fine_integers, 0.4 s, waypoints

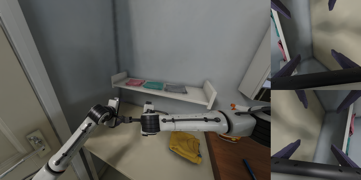R 608 -35 1033, 82 0 -58, 58 -12 81, 128. L 654 119 1030, 81 -17 -56, -54 14 -83, 128. Base. Head 3 24. Camera 162 5 1408, 91 4 -41, 5 -100 0
60839,-3546,103309,17626,15607,9096,12791,65353,11859,102956,-14559,18348,-9574,12800,0,0,0,491,4197

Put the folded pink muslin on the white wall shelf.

60846,-3530,103339,17583,15634,9278,12791,65356,11855,102972,-14563,18293,-9547,12800,61,0,0,491,4219
